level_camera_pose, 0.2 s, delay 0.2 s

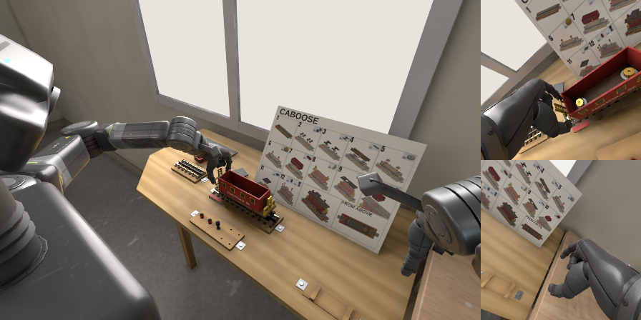R 286 389 266, 0 100 0, 64 0 77, 41, tips 15 8 124, 15 85 125, 7 43 74, -10 40 66, -22 39 60. L -82 497 640, 0 100 1, -65 1 -76, 31, tips 15 -15 124, 15 -77 125, 6 -45 65, -10 -42 57, -22 -41 52. Base. Camera 586, -2 56 82, 100 3 0
R572597316500600500564500577041t500500500i500500500m500500500r500500500l500500500 L479624410500600501435501424031t500500500i500500500m500500500r500500500l500500500 B500500500

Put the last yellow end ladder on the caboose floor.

Rt499500500r500500499l500500499 L480626410500600501435501424016t501493499i501508499m500501500
